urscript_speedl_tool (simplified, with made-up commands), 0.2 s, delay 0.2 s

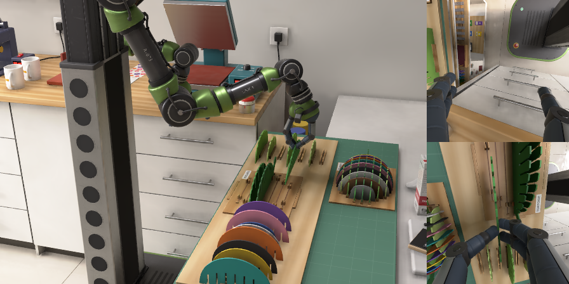R 245 717 1615, -15 99 5, -95 -16 29, 0, tips 0 -7 144, 12 8 146, -12 8 146. L -101 748 1927, 29 95 -9, -91 31 28, 126, tips 0 75 145, 12 -74 147, -12 -74 147. Base. Camera 859, -1 40 92, 100 2 0

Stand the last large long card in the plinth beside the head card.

right: speedl(in_tool([0.157, 0.047, 0.043, -0.13, -0.01, 0.00]), a=5)
right: rq_move(255)
right: set_thumb([0.000, 0.000, 0.000])
right: set_index([0.000, 0.000, 0.000])
right: set_middle([0.000, 0.000, 0.000])
left: speedl(in_tool([0.000, 0.000, 0.000, 0.00, 0.00, 0.00]), a=5)
left: rq_move(0)
left: set_thumb([0.000, 0.000, 0.000])
left: set_index([0.000, 0.000, 0.000])
left: set_middle([0.000, 0.000, 0.000])
set_base([0.000, 0.000, 0.00])
